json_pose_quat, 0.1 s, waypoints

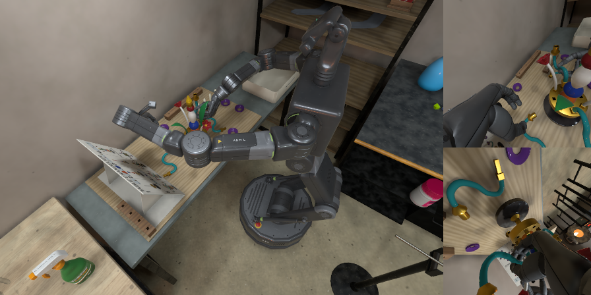R 511 32 1035, 92 35 -19, -38 66 -65, 6, tips 15 36 124, 22 58 125, 5 57 125, -11 43 56, -21 38 54. L 599 234 1079, -34 -12 -93, -66 74 14, 32, tips 15 -23 124, 23 -70 125, 6 -71 125, -10 -40 66, -21 -39 60. Base. Camera 37 752 1876, 26 -54 -80, -92 -38 -4
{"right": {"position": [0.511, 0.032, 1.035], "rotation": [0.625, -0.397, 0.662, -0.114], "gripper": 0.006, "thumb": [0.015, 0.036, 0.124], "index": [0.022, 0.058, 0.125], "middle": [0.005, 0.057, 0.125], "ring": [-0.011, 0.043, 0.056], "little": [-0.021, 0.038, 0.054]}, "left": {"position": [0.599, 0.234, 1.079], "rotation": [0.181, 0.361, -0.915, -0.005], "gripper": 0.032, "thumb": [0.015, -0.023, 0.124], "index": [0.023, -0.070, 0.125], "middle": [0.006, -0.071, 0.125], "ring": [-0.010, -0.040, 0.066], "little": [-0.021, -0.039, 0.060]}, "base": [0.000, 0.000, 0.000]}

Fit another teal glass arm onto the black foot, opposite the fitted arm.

{"right": {"position": [0.511, 0.032, 1.031], "rotation": [0.625, -0.396, 0.664, -0.112], "gripper": 0.000, "thumb": [0.015, 0.064, 0.111], "index": [0.021, 0.043, 0.119], "middle": [0.005, 0.044, 0.118], "ring": [-0.010, 0.042, 0.056], "little": [-0.020, 0.038, 0.054]}, "left": {"position": [0.600, 0.234, 1.078], "rotation": [0.181, 0.356, -0.917, -0.008], "gripper": 0.033, "index": [0.023, -0.071, 0.125], "middle": [0.006, -0.071, 0.126]}, "base": [-0.001, 0.000, 0.000]}
